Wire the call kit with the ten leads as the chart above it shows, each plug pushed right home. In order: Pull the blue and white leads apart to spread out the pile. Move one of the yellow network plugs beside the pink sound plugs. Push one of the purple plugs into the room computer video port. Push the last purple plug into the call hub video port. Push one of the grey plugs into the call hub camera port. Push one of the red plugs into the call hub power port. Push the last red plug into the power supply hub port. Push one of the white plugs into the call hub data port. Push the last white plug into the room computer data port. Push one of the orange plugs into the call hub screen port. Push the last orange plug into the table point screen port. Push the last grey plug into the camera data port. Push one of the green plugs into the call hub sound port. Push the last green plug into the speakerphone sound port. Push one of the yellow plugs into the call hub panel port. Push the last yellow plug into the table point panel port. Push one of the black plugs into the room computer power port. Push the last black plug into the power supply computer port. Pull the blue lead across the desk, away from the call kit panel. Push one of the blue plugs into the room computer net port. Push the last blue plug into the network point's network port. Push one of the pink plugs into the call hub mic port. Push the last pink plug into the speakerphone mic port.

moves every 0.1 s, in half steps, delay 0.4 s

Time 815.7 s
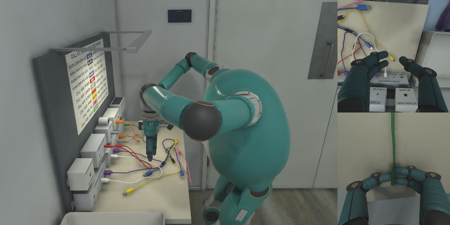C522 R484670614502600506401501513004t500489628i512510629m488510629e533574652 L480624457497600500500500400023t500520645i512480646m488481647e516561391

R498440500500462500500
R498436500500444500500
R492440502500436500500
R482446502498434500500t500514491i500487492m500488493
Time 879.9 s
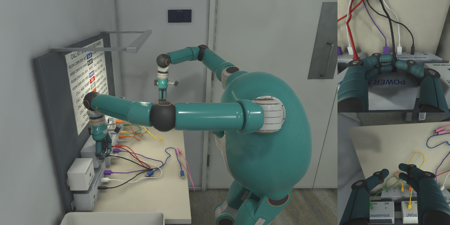C522 R488622587497600501499501400021t500481645i512519647m488519647e546561635 L432636473508600500495500400004t500512630i512490632m488491631e493578438

L502500500
hold
hold
Lt500484489i500514491m500514492
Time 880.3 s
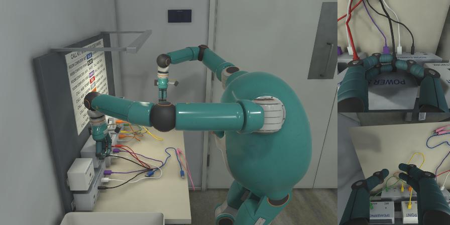C522 R488622587497600501499501400021t500481645i512519647m488519647e546561635 L432636473507600500495500400004t500512630i512490632m488491631e493578437

Lt500494497i500505498m500505498
Lt500501500i500499500m500499500
Lt500502500i500498500m500498500
Lt500503500i500497500m500497500
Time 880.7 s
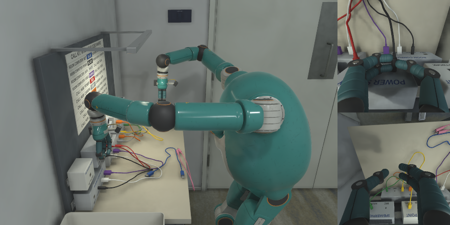C522 R488622587497600501499501400021t500481645i512519647m488519647e545561635 L432636473507600500495500400004t500511629i512490632m488491631e493577436

Lt500504500i500496500m500496500
Lt500506499i500493499m500493499
Lt500504500i500495499
Lt500501500m500497500
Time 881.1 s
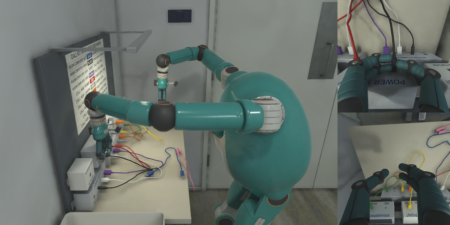C522 R488622587497600501499501400021t500481645i512519647m488519647e546561635 L433636473507600500495500400007t500513630i512489632m488489631e493577436

Li500500499
hold
hold
R508512470500490500500 L520474498
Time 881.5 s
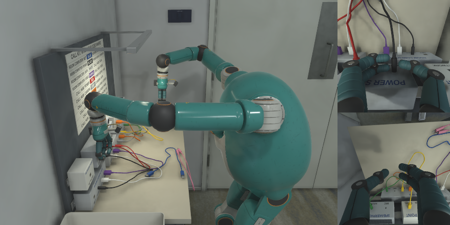C522 R488622587497600501499501400021t500481645i512519647m488519647e546561635 L433636473507600500495500400018t500519629i512483631m488483630e493577436

R517526440500478500500 L542452493
R521530426500466498500e460508485 L566452483
R521532426500458498500e456508481 L588470479500498502500
R521532424500452498500 L600480476500496504500
R521536420500448498500 L606488474502496506500
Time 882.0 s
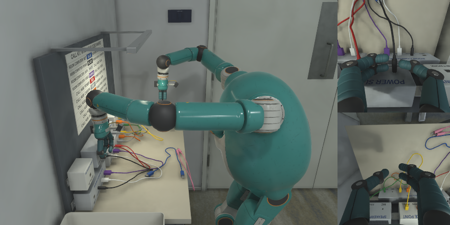C522 R489624583497600501505501400021t500481645i512519647m488519647e544562635 L435632473507600500495500400018t500518630i512483630m488482631e493576434

R519538418500448498500 L608490472502496506500e547480411
R517540418500448498500 L608490470500496508500e549476423
R511540420500448500500 L598492474500496506500e545482437
R505542420500448500500 L580494481502498504500e539486451
